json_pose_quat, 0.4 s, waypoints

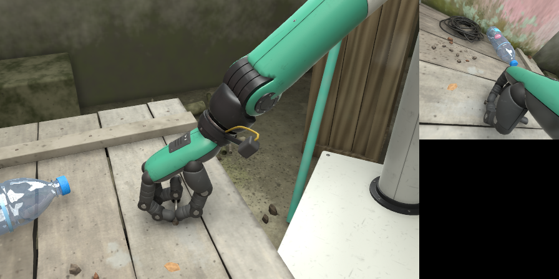R 385 -368 3, 6 3 -100, 42 -91 0, 0, tips 24 48 133, 28 66 136, 9 56 79. Camera 847 -80 504, -76 -37 -53, -43 90 0
{"arm": {"position": [0.385, -0.368, 0.003], "rotation": [0.009, -0.976, -0.216, -0.031], "gripper": 0.000, "thumb": [0.024, 0.048, 0.133], "index": [0.028, 0.066, 0.136], "middle": [0.009, 0.056, 0.079]}}

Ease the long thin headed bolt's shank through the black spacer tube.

{"arm": {"position": [0.377, -0.373, 0.003], "thumb": [0.024, 0.052, 0.131], "index": [0.029, 0.060, 0.132], "middle": [0.009, 0.056, 0.078]}}
